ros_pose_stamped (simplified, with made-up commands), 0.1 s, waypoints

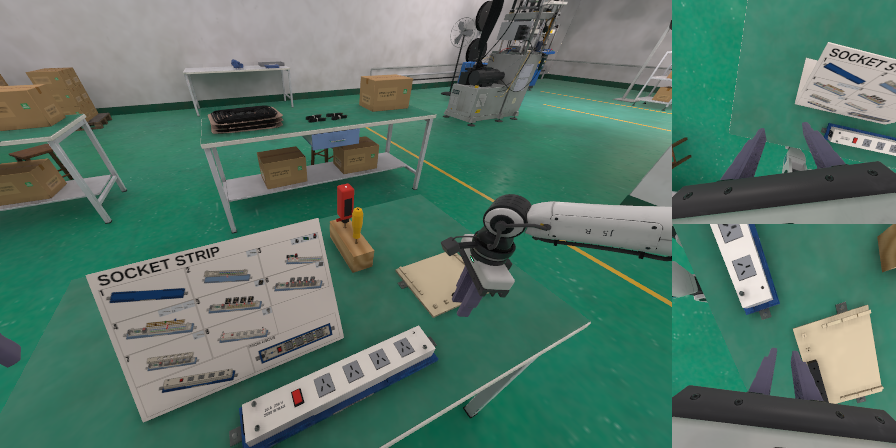R 418 -390 884, 0 0 -100, 95 -30 0, 27. L 350 341 1108, 0 0 -100, 51 -86 0, 67. Base. Camera 154 -21 1391, 77 -19 -61, -24 -97 0
right_pose: {position: {x: 0.4176, y: -0.3903, z: 0.8839}, orientation: {x: 0.806, y: 0.592, z: 0.000, w: 0.000}}
right_gripper: {position: 0.0268}
left_pose: {position: {x: 0.3500, y: 0.3405, z: 1.1082}, orientation: {x: -0.965, y: -0.262, z: -0.001, w: 0.000}}
left_gripper: {position: 0.0675}
base: {forward: 0.0000, left: 0.0000, turn_left: 0.000}

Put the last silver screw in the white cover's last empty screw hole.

right_pose: {position: {x: 0.4574, y: -0.4749, z: 0.8811}, orientation: {x: 0.734, y: 0.679, z: 0.000, w: 0.004}}
left_pose: {position: {x: 0.3499, y: 0.3404, z: 1.1083}, orientation: {x: -0.966, y: -0.258, z: -0.001, w: 0.000}}
